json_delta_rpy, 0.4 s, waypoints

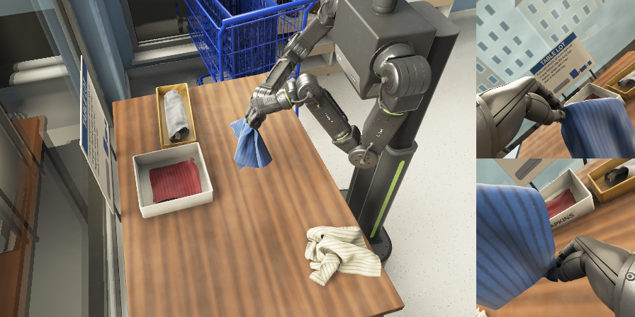R 428 -10 898, -3 93 -36, 85 -17 -50, 0, tips 11 33 105, 16 42 105, 4 39 106, -11 38 102, -23 40 92. L 442 51 1093, 43 -8 -90, -90 4 -44, 0, tips 13 -30 105, 17 -41 105, 4 -40 105, -11 -38 102, -24 -51 91. Base. Camera 633 936 1906, -11 -67 -74, -98 20 -3

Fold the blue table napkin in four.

{"right": {"position": {"x": 0.0, "y": -25.5, "z": 15.0}, "rotation": {"roll": -5.2, "pitch": -5.4, "yaw": 4.5}, "thumb": {"thumb_x": 3.6, "thumb_y": 20.2, "thumb_z": -8.2}, "index": {"index_x": -0.5, "index_y": -12.9, "index_z": -4.9}, "middle": {"middle_x": 0.5, "middle_y": -5.9, "middle_z": -3.3}, "ring": {"ring_x": 0.0, "ring_y": 0.4, "ring_z": -0.1}, "little": {"little_x": 0.1, "little_y": 0.0, "little_z": 0.0}}, "left": {"position": {"x": 5.1, "y": 5.1, "z": -14.0}, "rotation": {"roll": -1.2, "pitch": -1.9, "yaw": -2.4}, "thumb": {"thumb_x": 2.6, "thumb_y": -24.4, "thumb_z": -10.0}, "index": {"index_x": -1.4, "index_y": 15.1, "index_z": -6.9}, "middle": {"middle_x": 0.1, "middle_y": 6.5, "middle_z": -3.4}, "ring": {"ring_x": 0.0, "ring_y": -0.5, "ring_z": 0.0}, "little": {"little_x": 0.4, "little_y": 0.0, "little_z": 0.0}}, "base": {"forward": 0.1, "left": 0.0, "turn_left": 0.0}}
